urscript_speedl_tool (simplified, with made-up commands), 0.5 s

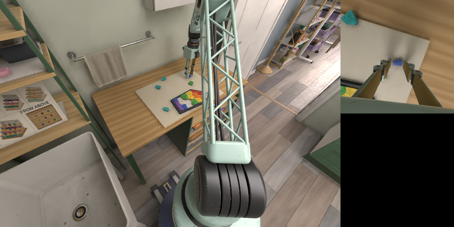R 168 733 1047, 0 100 -1, 72 0 69, 49. Base. Camera 784, 0 77 63, 100 0 0

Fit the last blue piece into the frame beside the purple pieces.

speedl(in_tool([0.000, 0.000, 0.011, 0.00, 0.00, 0.02]), a=5)
rq_move(222)
set_base([0.000, 0.000, 0.000])
